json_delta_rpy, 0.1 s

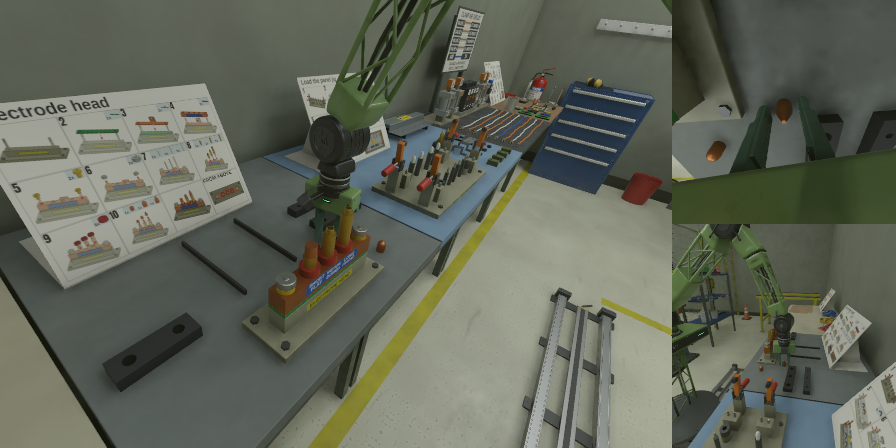R 822 -11 6, 0 0 -100, 98 22 0, 34. Base. Camera 460 468 446, 49 -68 -55, -76 -64 12

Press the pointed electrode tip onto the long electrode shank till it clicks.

{"arm": {"position": {"x": -0.3, "y": 0.2, "z": -1.5}}}
